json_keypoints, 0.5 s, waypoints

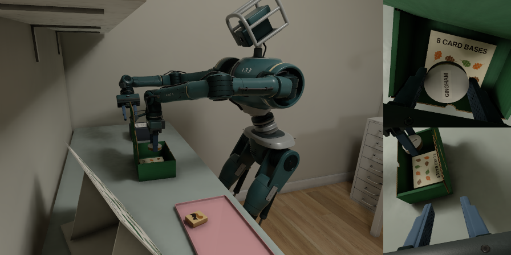R 588 -206 180, 3 70 -71, 99 -9 -4, 40. L 532 34 112, 2 0 -100, -8 -100 -1, 59. Base. Camera 769 1066 532, -35 -89 -30, -93 36 2
{"right": {"points": [584.1, -289.6, 265.2, 558.6, -202.9, 180.8, 617.9, -208.4, 178.3]}, "left": {"points": [529.5, 33.7, 231.5, 529.1, -5.2, 111.3, 535.2, 73.6, 111.8]}, "base": [0.0, 0.0, 0.000]}

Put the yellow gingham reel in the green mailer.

{"right": {"points": [584.4, -289.4, 264.5, 558.9, -202.6, 180.2, 618.1, -208.1, 177.7]}, "left": {"points": [527.9, -24.5, 181.5, 527.9, -61.7, 61.4, 533.7, 13.1, 61.7]}, "base": [-0.6, -0.2, 0.000]}
